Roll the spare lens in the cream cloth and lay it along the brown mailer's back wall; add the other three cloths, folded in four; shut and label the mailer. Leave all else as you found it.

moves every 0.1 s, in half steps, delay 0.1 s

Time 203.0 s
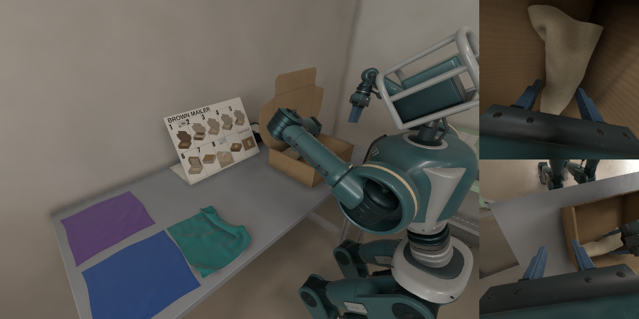C531 R634612520477595480428469437048e707595503 L568641507494582556445450567066e531570418

L500460476494498501500
L498460476490498501496
L496458478490496501500e504472483
L496460478490496501500
L496462480490496503500
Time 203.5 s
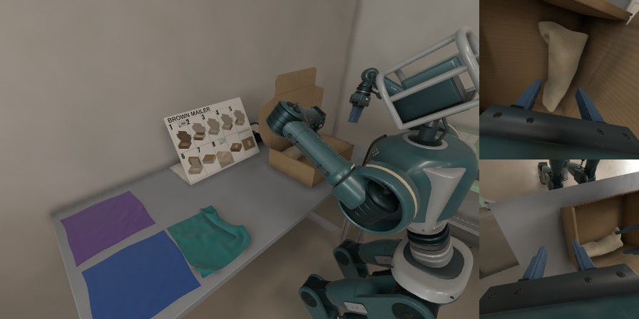C531 R634612520477595480428469437048e707596503 L568630500492586551444454568062e531563413

L494468482492498503500
L497476488494498501500
L497484492
L500492496498498500497
L500498498500500500497
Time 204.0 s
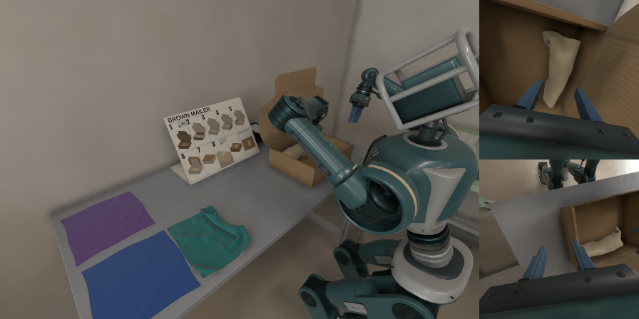C531 R634612520477595480428469437048e707596503 L567622496490588545442458570062e531559410

hold
hold
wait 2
B500501500
B500503500
B500506500
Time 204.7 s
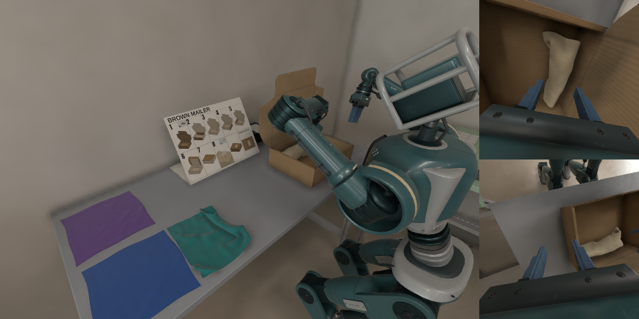C531 R634612520477595480428469437048e707596503 L567622496490589545442458570059e531559410

L500500500 B499510500
B499514500
B498517500
B498520500
B498522500
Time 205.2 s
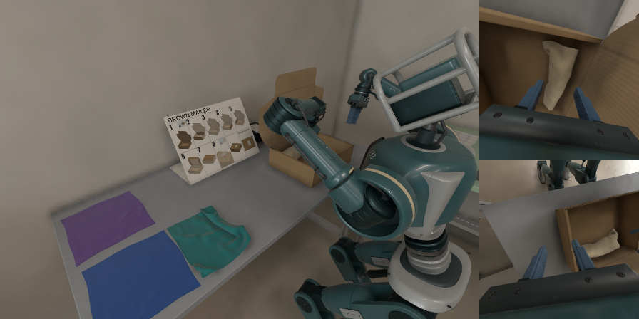C531 R629612515477595480428469437048e703596498 L562622491490589545442458570059e527559406

B498525500
B498528500
B498530500
B498532500
B498533500
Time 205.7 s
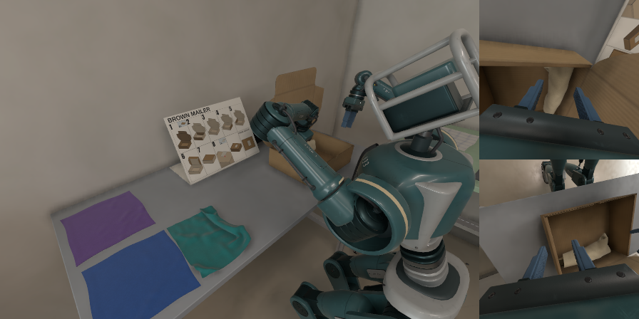C531 R619612505477595480428469437048e693596488 L552622481490588545442458570059e516559395

B497535500
B497536500
B497538500
B497538500
B497538500
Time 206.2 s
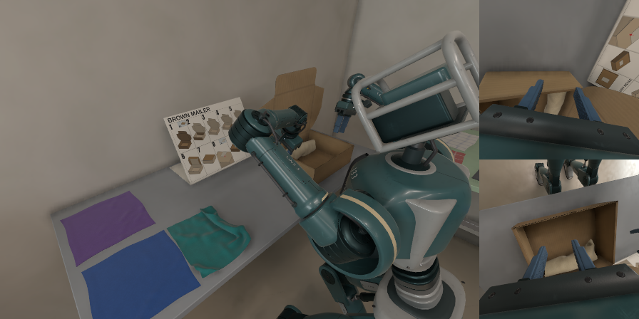C531 R605612491477595480428469437048e679596474 L538622467490588545442458570059e502559381

B497538500
B497538500
B497537501
B497536501
B497535500
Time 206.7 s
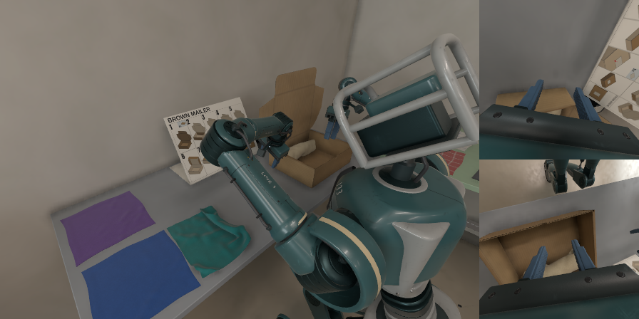C531 R590612476477595480428469437048e664596459 L523622452490588545442458570059e488559366

B498534499
B498532500
B498530500
B498527500
B498524500
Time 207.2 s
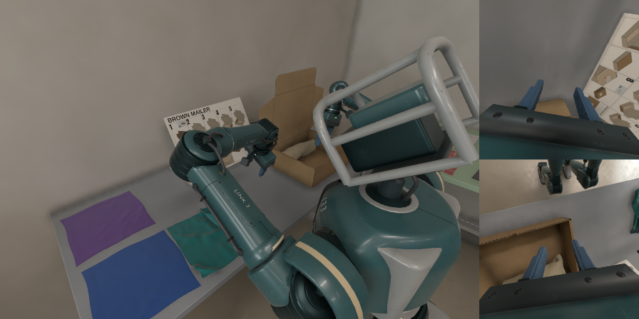C531 R577612463477595480428469437048e651596446 L510622439490588545442458570059e475559353

B498521500
B498519500
B499516500
B499513500
B499510500
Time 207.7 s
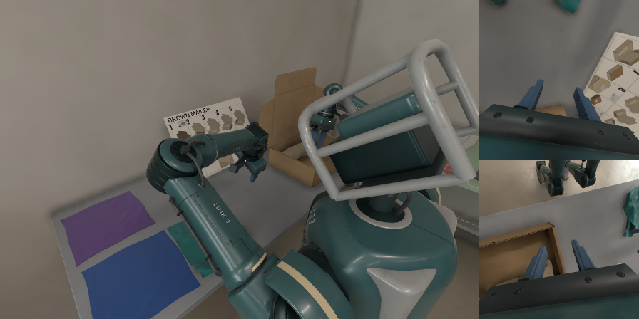C531 R569612454477595480428469437048e643596438 L502622430490588545442457570059e467559345

B500506500
hold
hold
hold
hold
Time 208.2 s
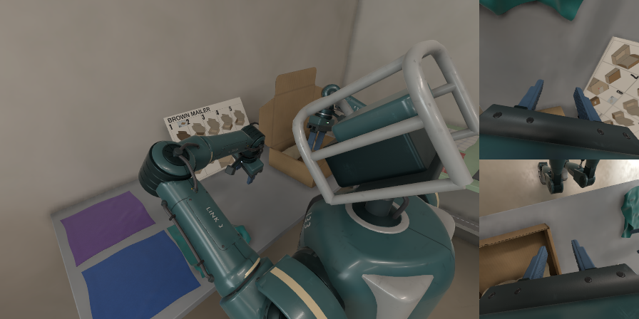C531 R567612453477595480428469437048e641596436 L500622429490589545442458570059e464559343

hold
R489502495500504498500 L493500493498500500503
R479504490500510496503 L484502482496500498505
R466506483497518494500 L471504469492498497500
R455506476497522492504 L462504460490498497504
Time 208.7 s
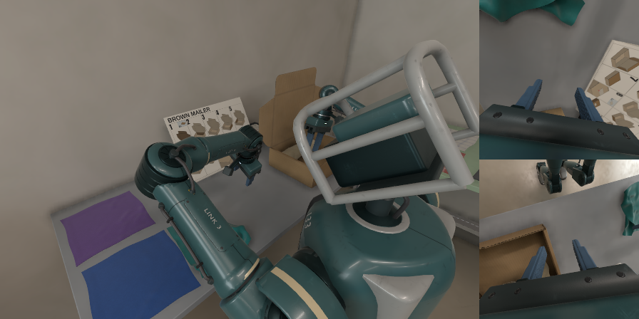C531 R564613451478595481424470442051e639595437 L498622426490590543442459571064e463559341

R445508471497526490500 L455504452488498497500
R439510470497530490504 L450506447486498497504
R436510468497532488500 L448506445483498496500
R436510466497532488504 L448506445483498496503
R436510466497532490500e444486520 L448504445484498498500e474504456
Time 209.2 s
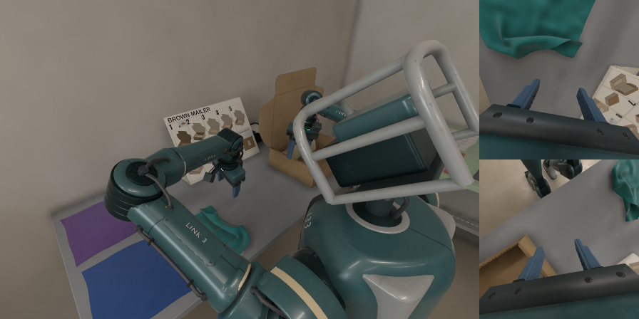C531 R548615442482597483409477466063e628594442 L485624411493595531439471574075e454561330

R436510468497532490505e442484518 L448504445484498498504e475504456
R438508468495532490500e437486516 L448504445485498495500e475506454
R436510466495532488504 L448506445485498495503
R436510466497532488500 L448504443484498498500
R436510468497532490504 L448504445484498498504
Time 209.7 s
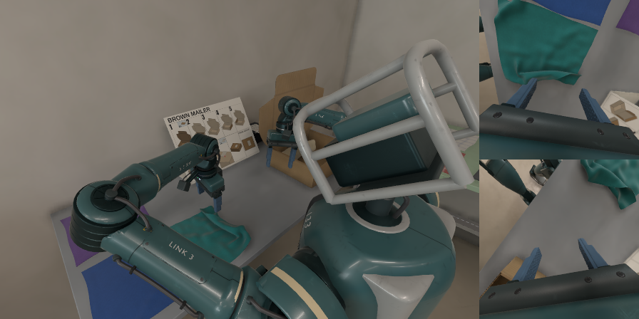C531 R530618433488598484401487496072e610590447 L470625396496598517437484576082e446563318

R436510468497532490500 L448504445485498495500
R438510466497532490503 L450504445485498495503
R443508470497530490500 L453504450486498497500
R451508475497524492500 L460502458488498499500
R462506480497518494500 L471502469490498499500
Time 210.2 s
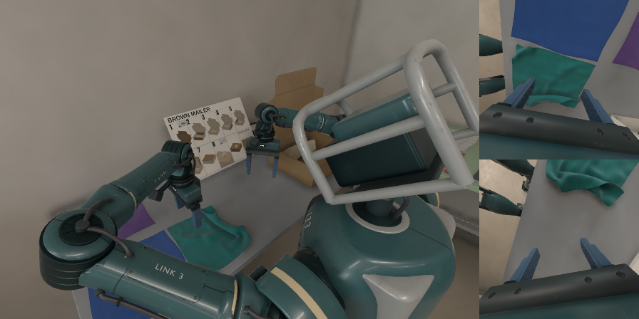C531 R514621424493598484403498525079e590588447 L457626381499600504435496576089e442567306

R475504486500512496500e473490495 L480502478494498499500e501498486
R487502495500506498500 L491500489
hold
L500500500
R502500500
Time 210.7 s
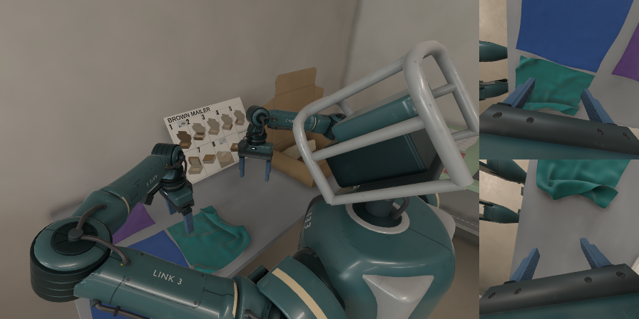C531 R509621421495599484406501533079e583586446 L453626377500600500435500576089e441567303

R500500498500502502503 L500502500500500500497
R491502495500506502500 L500504500502500496497
R483504490500510500504 L500508500505502493495
R474508483500516500500 L500514498511502489500
R466512479502522502505 L500520496515502484495
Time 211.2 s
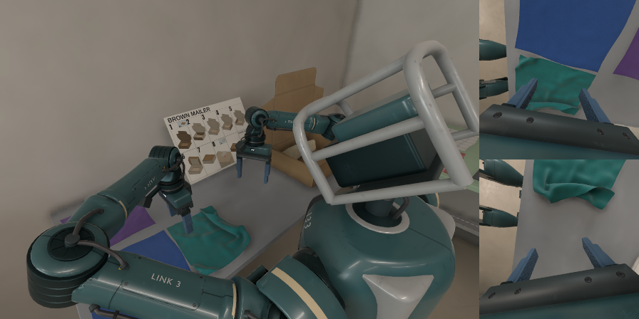C531 R507622419493598484408500538086e582586446 L453628377504600503435500576080e440569301

R457514474502526502500 L500524496516504482500
R451516469502528502505 L502526496518504480495
R448518467500530504500 L501526494520504478500
R444520463498530504500 L501524494520504478495
R437526458492528505500 L501526494520504478500
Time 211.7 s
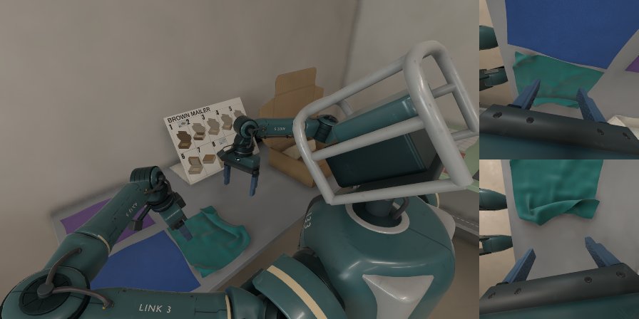C531 R494627411487598487421498561096e573586443 L453635375522596520438498578066e437578291

R435532450489526507504 L502526496520502478495
R432536447487526507500 L500528496520502478500
R432536447487524507500e451514477 L500530498518502478495
R443538457492516505500e455512476 L502532500516500480500
R456538466498508502500e457516476 L502532502514500482495
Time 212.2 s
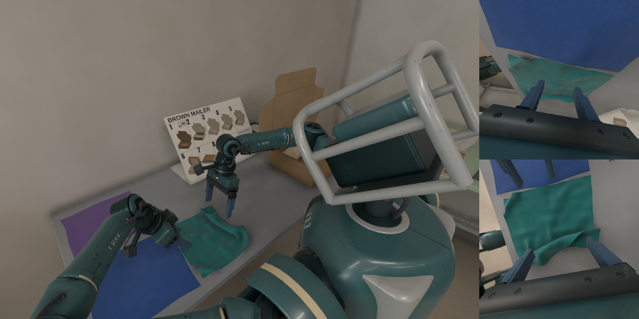C531 R476636397479596481438502578100e558590437 L454643374541584536439496579055e436589281

R469532475502504500500 L502524500511500487500
R480524484 L500516500509500491495
R491514491502500498500 L500508500
hold
hold
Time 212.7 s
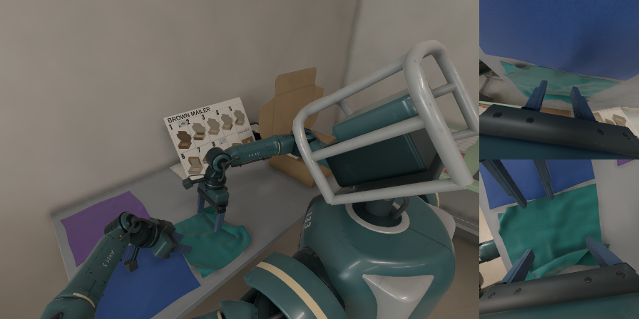C531 R470643392480596482440502580100e550593432 L454648374548577542439495579045e436594277

hold
hold
R502512500 L500508500
R504526498 L500516500500500498500
R506534495 L500518500
R506532495502500498500 L500516502
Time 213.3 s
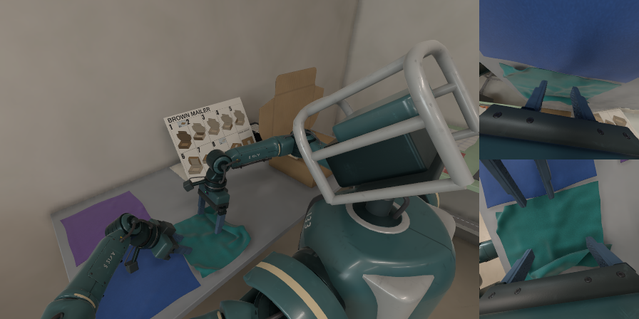C531 R470645392480596482440502580100e551594433 L454649374549577542439496579045e436595278

R506532495 L500516502
R504530496 L500516500
R504518500502500498500 L500510498
R506506503504500496500
R509500507505500493500
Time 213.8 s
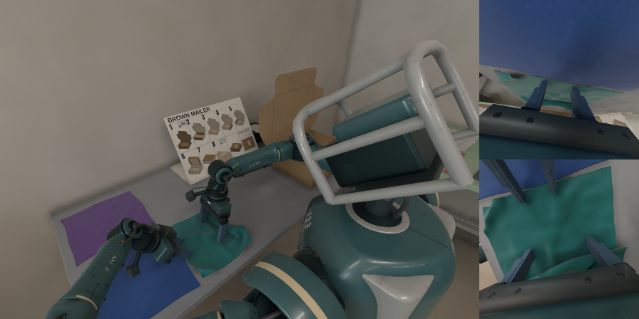C531 R472653391481597484440502580100e550598433 L454653374549576542439496579045e436596278

R511500509505500491500
R515500513507500491500
R518500514509500489500
R518500514511500487500 L502504500
R520502514511500489500
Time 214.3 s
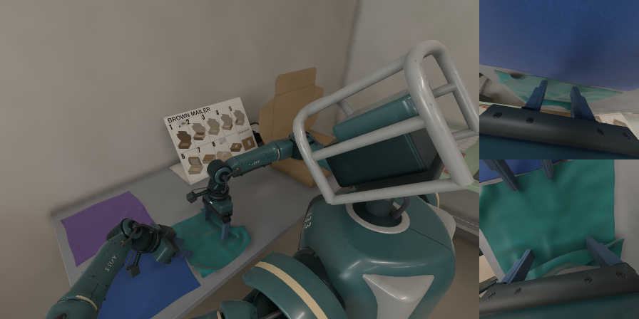C531 R475653394489599490440501580100e550595432 L454653374549576542439496579045e436596278

R526502521509500489500
R533502527509500489500
R537502524507500491500
R537500524505500493500
R535500527
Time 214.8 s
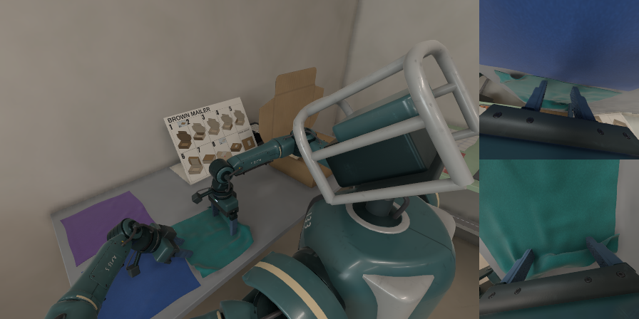C531 R483654399499600499440500580100e552593433 L454653374549576542439496579045e436596278

R535500525
R535500525
R537500524
R532500523
R526500519
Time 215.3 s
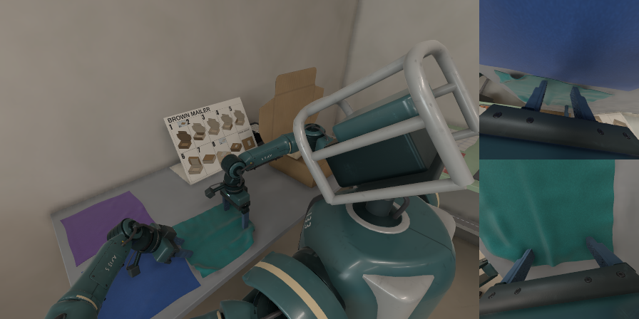C531 R493653407500600500440500580100e561592439 L454653375549576542439496579045e436596278

R520500514
R513500511
R507500505
hold
hold
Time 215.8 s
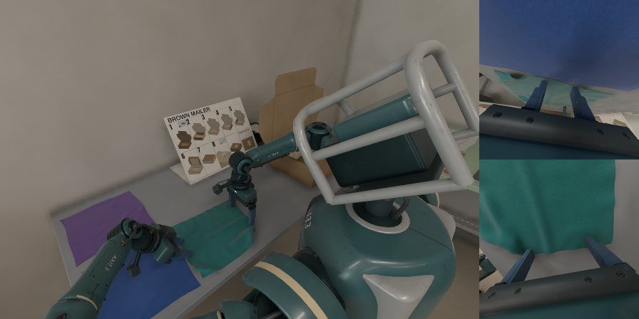C531 R498653410500600500440500580100e566592442 L454653375549576542439496579045e436596278

R500500500500500500497 L500504500498500502500
R500500498500500500495 L500504500496500504500
R502498498 L500502500495500509500
R502496496500500500494 L502502498493502511500
R502494496 L502500498493502511500e499482512
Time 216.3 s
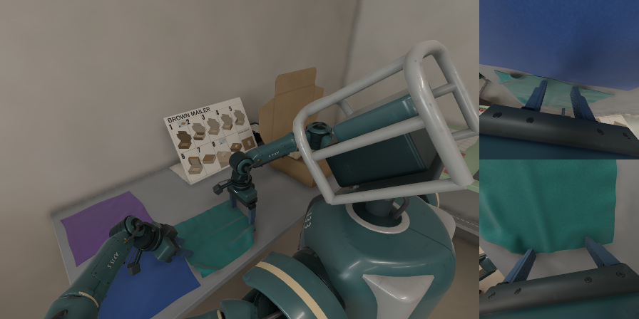C531 R498653410500600500440500580091e566592442 L454653375546579540439496579045e436595279

R501494494500502500495 L500498500491502511500
R501496494 L500496500491500511500
R501496494500502500494 L502496500491500511500
R501496494 L502496500491502513500
R501496494498500500493 L500498500491502513500
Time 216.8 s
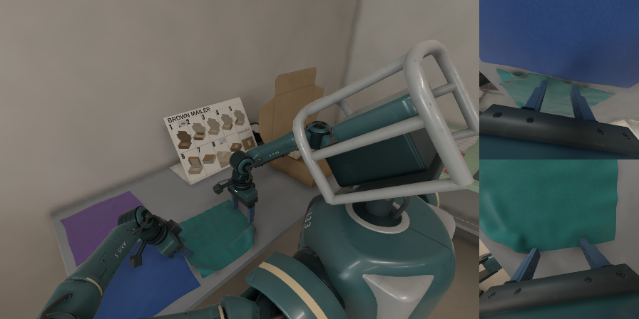C531 R499652408500600500441500581078e566591442 L454652374538587532440496580045e435591282

R503498494 L500498500491500511500
R503500494500502500493 L500498500491500511500
R503500494500502502500 L500500500491500513500
R501500494498500502492 L500502500489500511500
R501500494 L500500500489502511500
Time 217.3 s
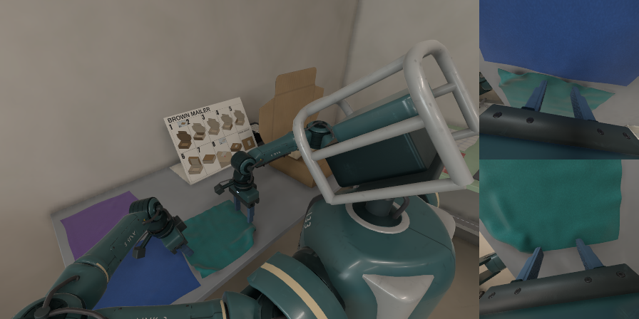C531 R499651407499600500442500581059e567591442 L454652374527593524441497581045e435587287

R503500492498502500493 L500500500491502511500
R503500492498502502500 L502502500491500511500
R504502496 L500502500491500511500
R502504496 L500500500491502511500
R502504496 L500500500491502513500
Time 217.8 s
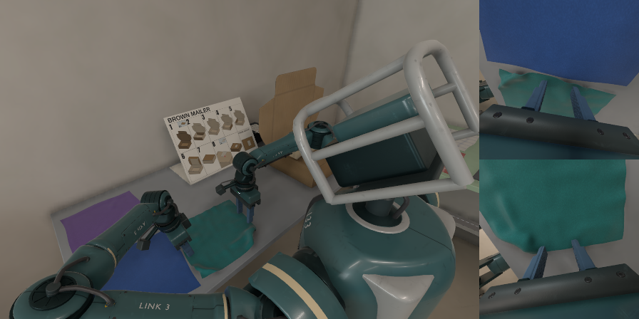C531 R500651405498600498443500582048e568591442 L454652374518597515442498581045e435584293

R502506498 L500500500491500513500
R502508500500500500497 L500500500489500511500
R500508498 L502502500489500511500e507478527
R500506498 L500502500491500511500
R500506500 L500502500493502509500
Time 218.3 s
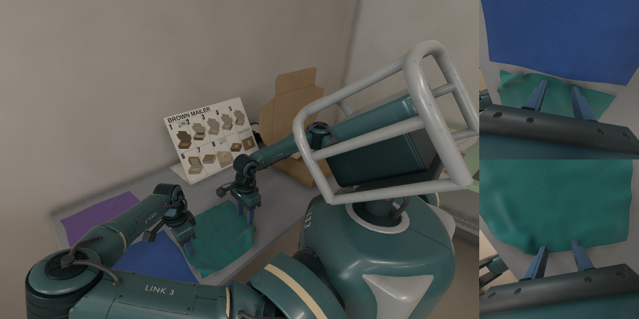C531 R500653404498600498443500582045e567592442 L455652374507600506443499582045e436579299

R500506500 L500508500495502507500
R500504500 L500512500
R500506500 L500514500
hold
L500504500
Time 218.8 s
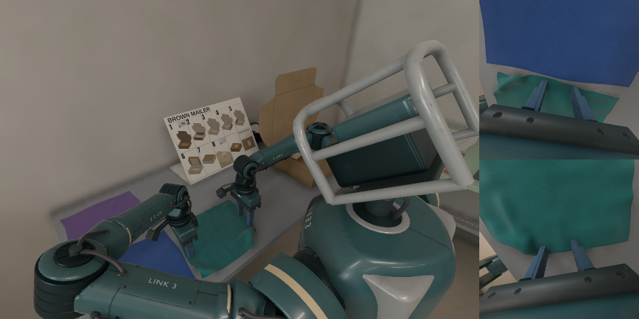C531 R500654404498600498443500582045e567593442 L455654374503600502443500582045e437579303

R500506500498500500494 L500504500500500500494
hold
hold
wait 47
R502506500500500498494 L500504500500500500493
hold
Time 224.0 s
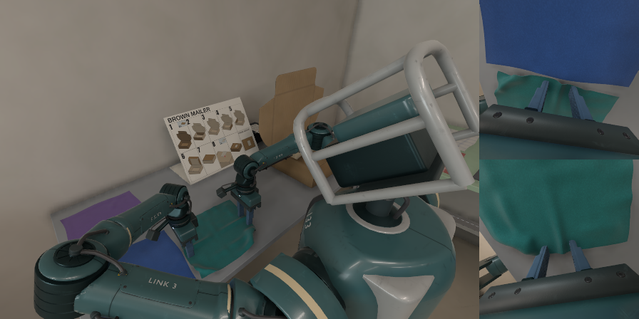C531 R500654404497600498443500582040e568593442 L455654374502600502443499582040e437579303

hold
R500506500498500500497
R500506500498500500490
hold
R502506500500500498509
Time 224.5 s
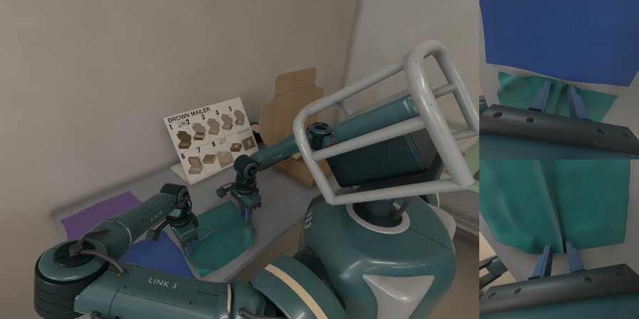C531 R500654404497600498443500582024e568593442 L455654374502600502443499582033e437578303

hold
hold
R500506500
R500506500500500500494 L500504500500500498494
hold
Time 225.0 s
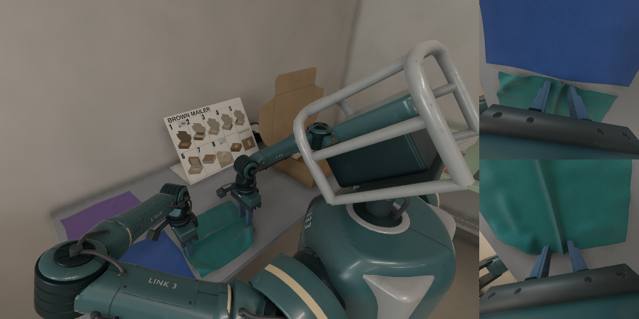C531 R500654404497600498443500582033e567593442 L455654374502600502443499582033e437578303

L500504500500500500494
hold
hold
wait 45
R500506500498500498493 L500504500500498498493
hold
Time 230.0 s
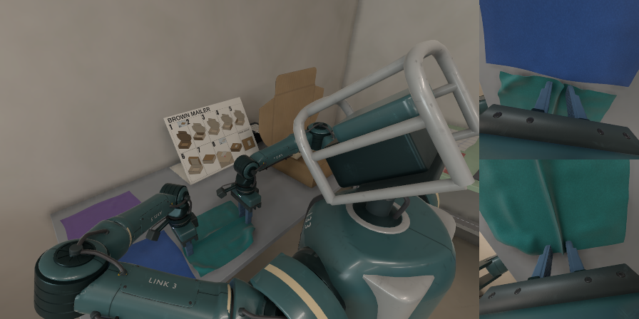C531 R500654404497600498443500582027e568593442 L455654374502600503443499582027e437579303

R500506500500500500500 L500504500500500500500
hold
hold
R502506500500500498494 L500504500500500500493
hold
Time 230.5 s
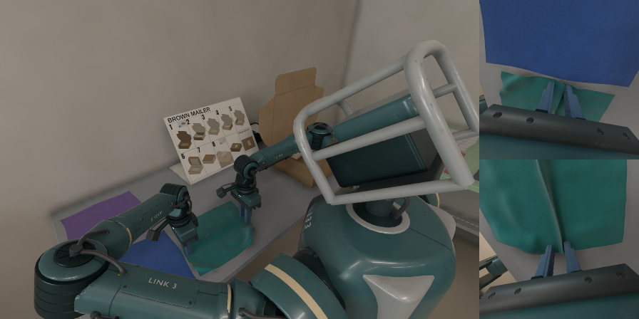C531 R500654404497600498443500582020e567593442 L455654374502600503443499582020e437579303

hold
R500506500498500500497
R500506500498500500494 L500504500500500498495
hold
hold
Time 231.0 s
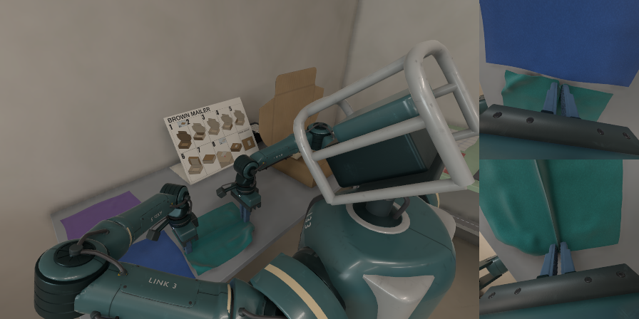C531 R500654404497600498443500582007e568593442 L455654375502600503443499582007e437579303

hold
R502506500500500498495 L498504498500500500495
hold
L500504500
hold
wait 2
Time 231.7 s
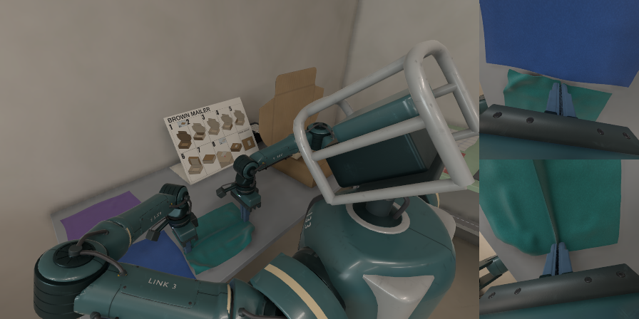C531 R500654404497600498443500582003e567593442 L455654374502600503443499582002e437579303

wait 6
R500496500 L500494500
R500484502 L500482502
R500466504 L500468504
R501454506 L500456504
R499446512e506468497 L501448508
R498444518500498500500 L501446514498498500500
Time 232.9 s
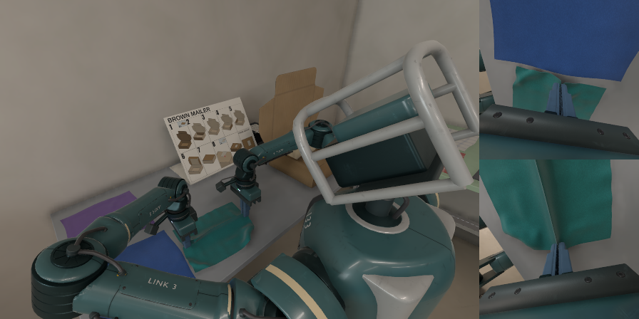C531 R500647405498600498443501582003e568590442 L455648375503600503443499582002e437576302

R499444526500496500500 L500444522
R497448534 L501448528500498500500
R496448541500496500500 L501450532500496500500
R498454542500494500500 L500452536500496500500e515474531
R497458547 L498458542500496500500
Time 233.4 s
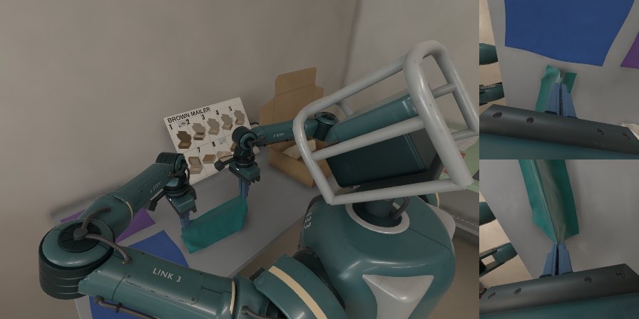C531 R500632413498600498441501581003e571583442 L455633381503600502441500581002e440571307

R495466549500496500500 L499466546500496500500
R493478555 L497476551500496500500
R494488559502496500500 L495484555500496502500
R492494563 L496492559500496502500
R492498565500498500500 L494498561502496500500
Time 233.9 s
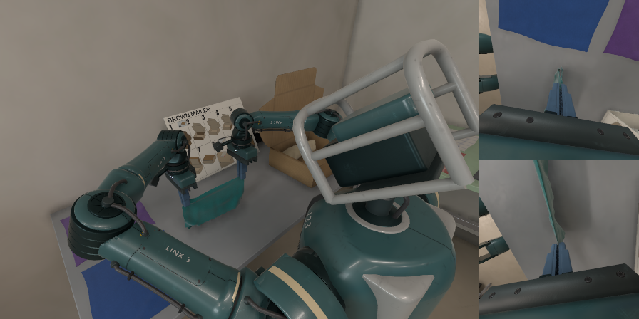C531 R498624427498600498438501578003e573581442 L454624395503600502438500578002e445567319

R492500565500496500500 L494500563
R492500563 L494500561500498500500
R494500559502498500500 L496498557500496502500
R495500549502498500500 L495500547
R496498537 L495500535
